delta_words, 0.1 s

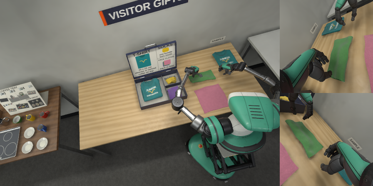R 577 1373 891, -5 100 3, -54 -5 84, 31, tips 15 24 124, 21 69 125, 4 70 125, -12 70 122, -28 72 109. L 325 1376 891, 4 100 2, -61 4 -79, 31, tips 15 -24 124, 21 -70 126, 4 -70 125, -13 -70 122, -28 -72 109. Base. Camera 2270, -14 87 47, 99 16 0

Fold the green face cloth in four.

R left 7 down 3 away 7 cw 2 close 1t500499500i500501500m500500500r500500500l501499499 L left 3 down 2 away 1 ccw 6 open 1t500500500i500500500m500500500r500500500l500500500 B500500500
